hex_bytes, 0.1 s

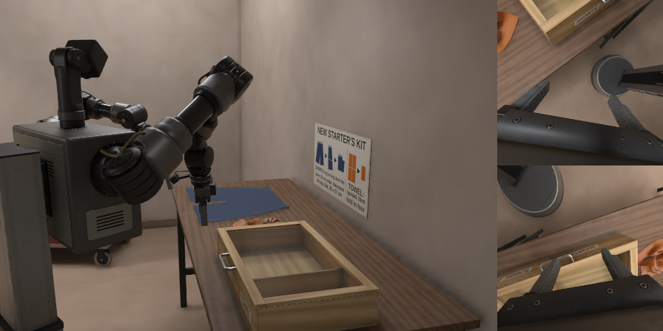R -151 479 1406, 2 99 15, -16 -14 98, 77. L -335 444 1604, 28 94 -20, -58 0 -81, 110. Base. Camera 717, 0 22 98, 100 1 0

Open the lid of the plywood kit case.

7EC7CD8227E17DC8CC51D800800800800800800000800800800
